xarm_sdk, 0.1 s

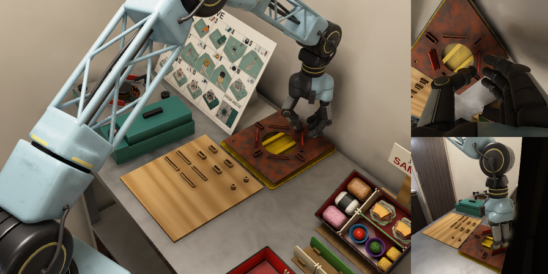R 869 -129 98, 1 -3 -100, 45 -89 3, 11, tips 0 -18 176, 30 16 178, 0 16 178, -30 16 178. Camera -116 -457 969, 61 41 -68, 56 -83 1
arm.set_servo_cartesian([868.7, -128.9, 98.1, 178.0, 0.4, 26.9])
arm.set_gripper_position(62)
arm.move_thumb(0.0, -18.2, 175.6)
arm.move_index(30.3, 16.0, 178.0)
arm.move_middle(0.0, 16.2, 178.2)
arm.move_ring(-30.3, 16.1, 178.2)

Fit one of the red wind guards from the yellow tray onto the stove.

arm.set_servo_cartesian([867.4, -130.3, 80.9, 177.5, 0.3, 26.9])
arm.set_gripper_position(63)
arm.move_thumb(0.0, -19.2, 175.9)
arm.move_index(30.3, 16.4, 178.1)
arm.move_middle(0.0, 16.1, 178.4)
arm.move_ring(-30.3, 16.5, 178.3)
